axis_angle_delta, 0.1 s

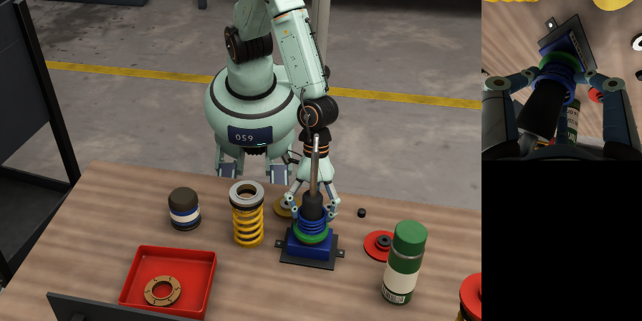R 470 190 125, 34 -1 -94, -34 93 -13, 64, tips 0 -46 146, 26 15 144, -38 24 147. Base. Camera 1410 129 1097, -75 -9 -65, -8 100 -4

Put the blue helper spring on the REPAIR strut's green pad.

position: 0.3 -0.1 -0.7; rotation: -0.07 1.00 0.00 2.1; gripper: 4.9; thumb: 0.0 0.9 -0.1; index: 0.0 0.0 0.0; middle: 0.8 -1.2 -0.3
base: 0.0 0.0 0.0
